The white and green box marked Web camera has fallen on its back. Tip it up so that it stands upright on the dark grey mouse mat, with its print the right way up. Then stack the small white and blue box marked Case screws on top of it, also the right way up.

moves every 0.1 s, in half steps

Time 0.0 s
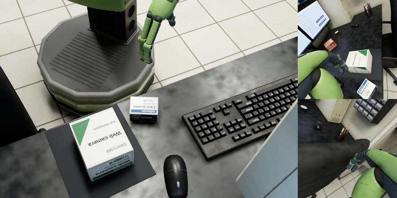C555 R354643401500600500452500412118t515472641i523610644m506610644e376569517 L510644396500600500548500588118t515527641i523390644m506390644e512556505

R499498502 L499498502
Lt500501499i500498499
Lt500507496i500491495m500495497
R499498504 Lt500514492i500483489m500488493
Lt500519486i500482487m500486490
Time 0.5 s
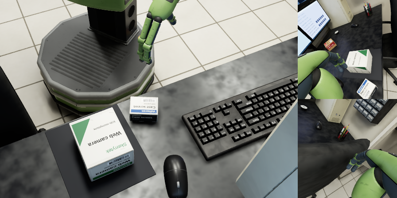C555 R354643401500600500452500412118t515472641i523610644m506610644e376569517 L510644396500600500548500588118t515532639i523385641m506387642e512556505

Lt500516488m500485489
Li500491493m500490492
Lt500504496i500495496m500490493
Lt500502497
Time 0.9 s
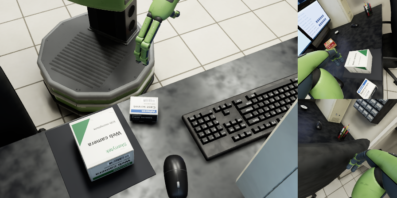C555 R354643401500600500452500412118t515472641i523610644m506610644e376569517 L510644396500600500548500588118t515549626i523367628m506369629e512556505

Lt500501499i500501501m500499500
L491498495498504499500t500498502i500502501m500502501
L477500480496510499500t500494505i500505502m500504502
L461504459495518496500t500498502i500502501m500501501
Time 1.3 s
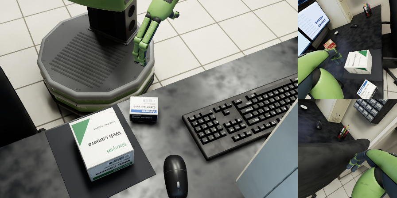C555 R354643401500600500452500412118t515472641i523610644m506610644e376569517 L509644395500600500549500587118t515550625i523368628m506368629e512556503

L448508442493526496500t500496503i500504502m500502501
L437512430491532495500t500501499i500499500m500499500
L430516419489536496500t500502499i500498500
L426522413489536496500
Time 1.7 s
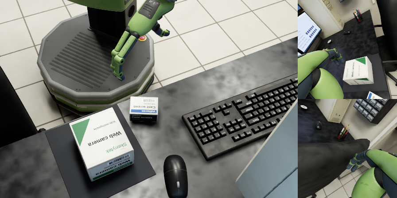C555 R354643401500600500452500412118t515472641i523610644m506610644e376569517 L498647382503600495564502576118t515547627i523370629m506369629e512559491

L425530411489538496500
L428538414488538498500
L430546415488536498500
L439558420487534500500
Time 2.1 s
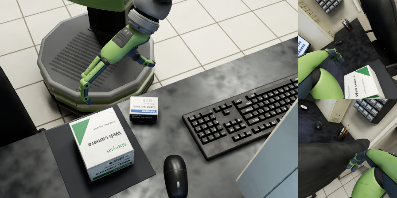C555 R354643401500600500452500412118t515472641i523610644m506610644e376569517 L486654365503599488580505559118t515549627i523368629m506369629e510566473

L443570426487530500500
L457580439490524499500
L469582454492518499500
L481574470
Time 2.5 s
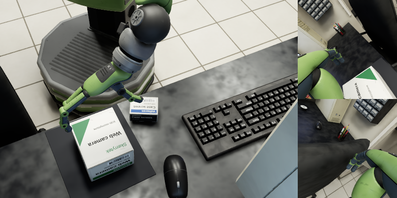C555 R354643401500600500452500412118t515472641i523610644m506610644e376569517 L478666353501598482588508546118t515549627i523368629m506368629e510576458

L491562482497506501500
L496542492
hold
L499504502
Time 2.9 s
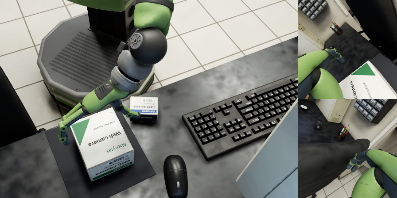C555 R354643401500600500452500412118t515472641i523610644m506610644e376569518 L476677350500598481590509542118t515549627i523368629m506368629e510581453

hold
hold
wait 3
L501494504
hold
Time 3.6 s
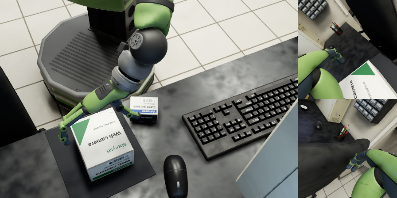C555 R354643401500600500452500412118t515472641i523610644m506610644e376569517 L476676350500598481590509543118t515549627i523368629m506368629e511581453

hold
hold
L499500502i500501500m500501500
L498518499t500496504i500506504m500505504
L500540494
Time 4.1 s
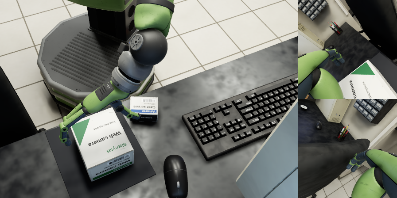C555 R354643401500600500452500412118t515472641i523610644m506610644e376569517 L476677350500598481590509543118t515548627i523370630m506370630e511582453

L501558490t500496504i500504504m500504504
L501564490t500496504i500504504m500505504
L501558492t500496504i500504504m500505504
L500546494t500494504i500506504m500505504
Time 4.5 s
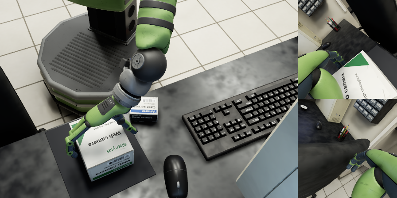C555 R354643401500600500452500412118t515472641i523610644m506610644e376569517 L477689348500598481590509543118t516536637i523376636m506377636e512588448

L501526496t500498501i500506504m500505504
L500510500t500496501i500506503m500505503
Lt500493503i500505503m500506503
Lt500505497i500505503m500506503
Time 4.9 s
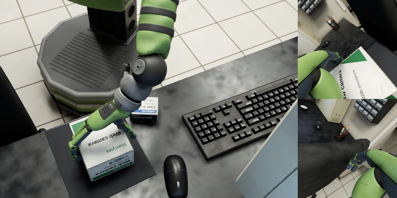C555 R354643401500600500452500412118t515472641i523610644m506610644e376569518 L477692347500598481590509543118t516533638i523383640m506384640e512590446

Li500502501m500505503
Li500500499m500505503
Li500499499m500505502
L499496502t500497502i500503501m500501500
Lt500491505i500508503m500503500
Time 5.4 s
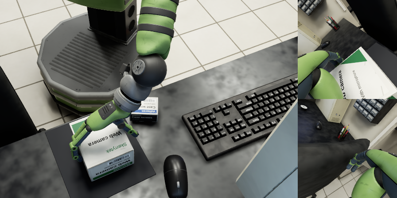C555 R354643401500600500452500412118t515472641i523610644m506610644e376569517 L477692347499598481590509543118t515541634i523384640m506387643e512590446

L499494502t500486507i500512503m500506500
Lt499487506i500511503m500507500
L501494503t499486505i499515504m500513501
Lt500486505
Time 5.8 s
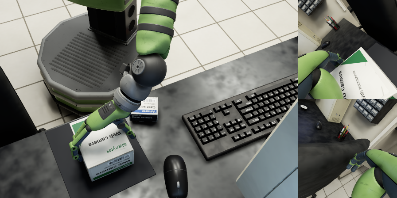C555 R354643401500600500452500412118t515472641i523610644m506610644e376569517 L477691347499598481590509543118t515532639i523389642m506389643e512590446

Lt500488504i499514504
Lt499492503i499514503m500512501
Lt499495502
hold
L499496504
L499492504
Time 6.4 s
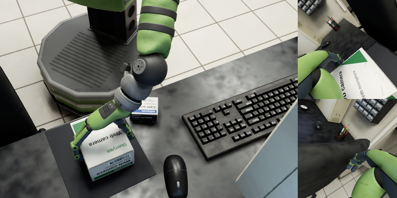C555 R354643401500600500452500412118t515472641i523610644m506610644e376569518 L477691347499598481590509543118t516527641i523389643m506390644e513590446

L499488504499500497500
L497480503493500496500t498496501i500514503
L496472505487500494500
L494464506476500490500
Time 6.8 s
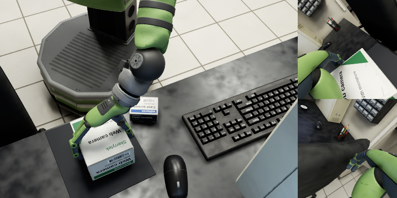C555 R354643401500600500452500412118t515472641i523610644m506610644e376569518 L477688347502597476590508542118t515527641i523390643m506391644e512587448

L492462510469500485500
L492462510463500483500
L492466512462500483500
L494474513462500481500
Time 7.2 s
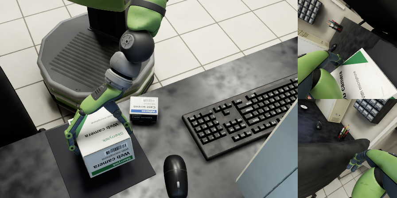C555 R354643401500600500452500412118t515472641i523610644m506610644e376569518 L476683347510590458591508541118t515527641i523390643m506391644e516582455

L494478513464500481500
L492482512464502481500
L494484513462502481500
L492484512460500482500e587562506
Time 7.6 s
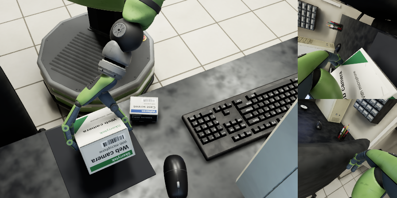C555 R354643401500600500452500412118t515472641i523610644m506610644e376569517 L475680348521577439592506539118t515527641i524390643m506391644e529586459

L490482509458500481500
L489484509458500481500
L490490509458500481500
L492496510458500481500t499497501m499513501
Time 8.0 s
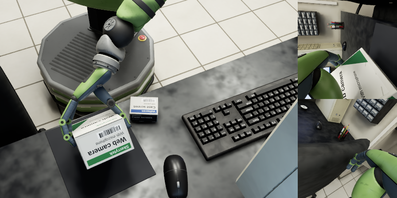C555 R354643401500600500452500412118t515472641i523610644m506610644e376569517 L475677348530553421593504537118t515527641i524390643m507391644e540596459

L493500508458502481500e535570478
L493502508462502483500e527566477
L494502506467500485500i499514503m500512501e520562477
L494500506478500490500e508544482
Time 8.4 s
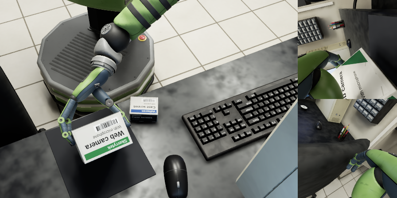C555 R354643401500600500452500412118t515472641i523610644m506610644e376569517 L474676348533533412593503536118t516528640i523391643m506392645e545608456

hold
L497498503494500498500
hold
hold
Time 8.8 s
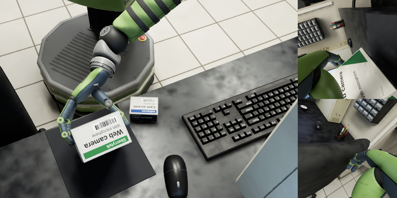C555 R354643401500600500452500412118t515472641i523610644m506610644e376569517 L473677349534527410593503536118t516528640i523391644m507392645e546611454

L498508506
L497520509498500499500
L492526518497500497500
L487522525493500496500
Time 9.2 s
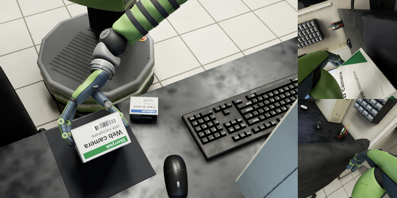C555 R354643401500600500452500412118t515472641i523610644m506610644e376569517 L473680350534526410593503536118t516528640i523391644m507392645e546613453

L485518533493500496500
L484522535491500495500e505534487
L484526535491500495500e506536487
L484528535493500496500e503538486
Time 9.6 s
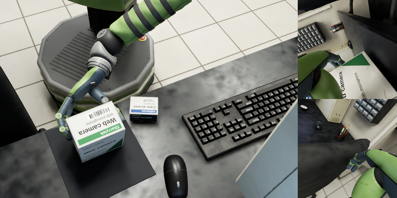C555 R354643401500600500452500412118t515472641i523610644m506610644e376569517 L470682355535520408593503536118t515528640i523391644m505392645e547618451

L488526530493500496500
L489524526496500494500
L492516516
L497510509
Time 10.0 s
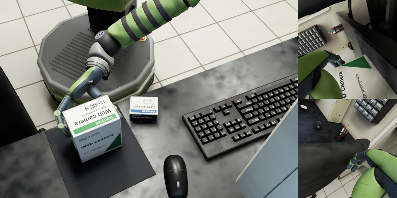C555 R354643401500600500452500412118t515472641i523610644m506610644e376569517 L468686359535514408593502536118t515528640i523391644m504392645e547624449

L499504504503500499500
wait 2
Lt499496501i500510502m502508500
L501502504t500499500i500503500m501503500
L502500505t500501500i500499500m500499500
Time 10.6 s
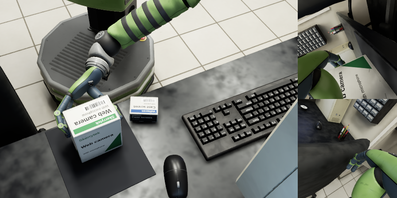C555 R354643401500600500452500412118t515472641i523610644m506610644e376569517 L468686359535514408593503536118t515529639i523391643m504391645e547624449

Lt500502499i500499500m500499499
L501498511t500502499i500499500m500499499
L499498516t500502499i500500499m500499499
L495494528t500506497i500494496m501493495
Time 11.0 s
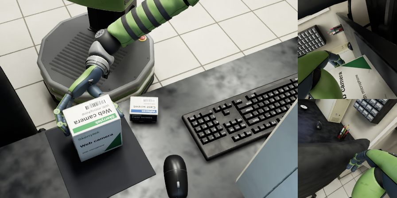C555 R354643401500600500452500412118t515472641i523610644m506610644e376569517 L468686361535515408593502536118t514532638i522388642m504388643e547623449

L490492537t501512493i501486490m502487490e499496502
L480486546t501512492i501483488m502488490e498494499
L476484551t501507495i500490493m501489493e494494498
L475482549i500497498m500495497e491490495
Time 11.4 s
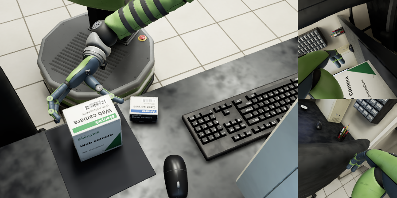C555 R354643401500600500452500412118t515472641i523610644m506610644e376569517 L465684369535516408593502536118t515545630i523372631m506374633e547621450

L479484543i500501502m500498500e491490495
L487488527e493494496
L493494514e496498499
Le498500499
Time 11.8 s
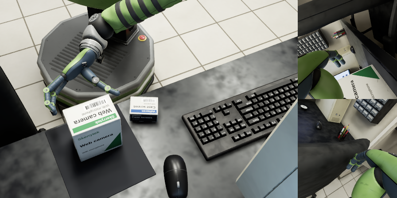C555 R354643401500600500452500412118t515472641i523610644m506610644e376569517 L463683373535516408593502536118t515544631i523373633m506373633e546620449

hold
hold
L514492507509504503500t500497502i500504502m500503502
L530486512520508509500t500491506i500510506m500509506
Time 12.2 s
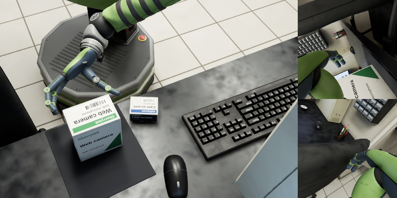C555 R354643400500600500452500412118t515472641i523610644m506610644e376569517 L464682373534519408594501535118t516543631i523375634m506374634e546619450

L547480518530512512500t500488508i500513508m500512508e540416588
L554480521535514514500t500489506i500512507m500512507e539408604
L560480523540516514500t500493504i500504503m500505503e531406614
L560478523540516512500i500503502m500504502e523414613
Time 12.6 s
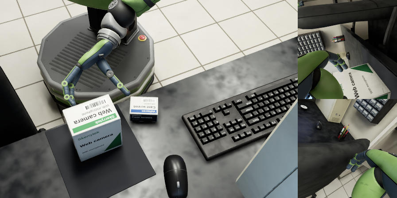C555 R354643401500600500452500412118t515472641i523610644m506610644e376569517 L472681376525538411596503528118t516532639i523387642m506386642e552603467

L560480523541516510500
L561480521541516510500t499503498i500503501
L562482521544516509500t500499500i500501500
L562484521544516509500
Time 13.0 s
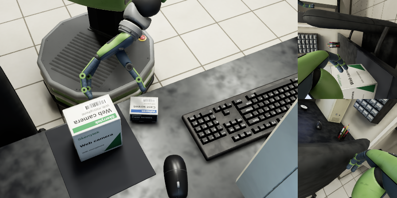C555 R354643401500600500452500412118t515472641i523610644m506610644e376569517 L483678381512563424598503518118t515530639i523389643m506388643e554591485

L562486521542516506500t500498501
L562490521543516504500
L563494519544518502500
L560502516542518502500
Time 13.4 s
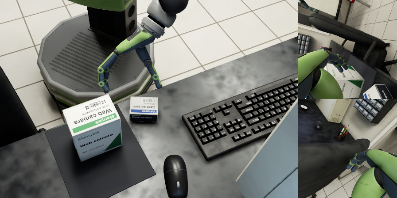C555 R354643401500600500452500412118t515472641i523610644m506610644e376569517 L494678385503581442600502508118t515529640i523388643m506388643e553586492

L556518509542516500500
L546532501540516499500
L530544491533514496500
L517546489524510498500
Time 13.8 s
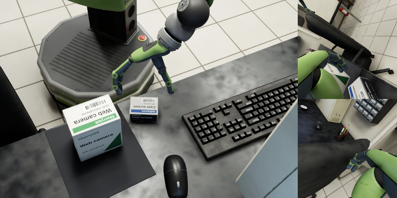C555 R354643401500600500452500412118t515472641i523610644m506610644e376569517 L501684386499592460600501500118t515529640i523388643m506388643e551588485

L507532492
hold
L499502502503500499500
hold
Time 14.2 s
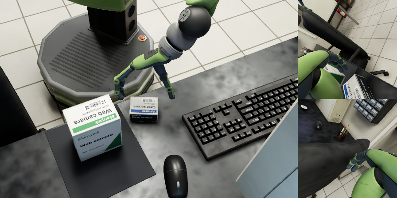C555 R354643401500600500452500412118t515472641i523610644m506610644e376569517 L502688385499594466600500498118t515529640i523388643m506388643e551590480

hold
L498520493t500499501i500501501m500502501
L499544485t500497502i500504501m500505501
L498558480t500496502
